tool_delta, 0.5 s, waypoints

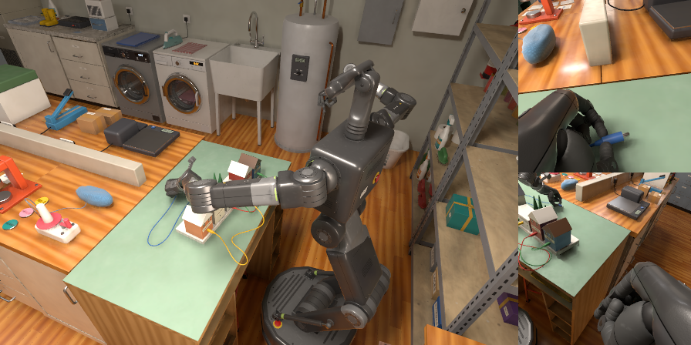R 350 733 1420, -6 91 -41, -99 0 15, 0, tips 21 44 80, 18 48 125, 6 44 74, -10 40 66, -23 39 60. L -357 981 1071, 5 88 47, 99 0 -11, 1, tips 18 -34 106, 19 -56 108, 6 -45 63, -10 -43 56, -22 -42 51. Base. Camera 1865, 1 63 78, 100 -2 0

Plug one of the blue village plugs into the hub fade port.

R500500500500500500500t500500500i500500500m500500501r500499501l500500500 L487499524500500500499t500496498i501505497m500501501r500501500l500500500 B500500500
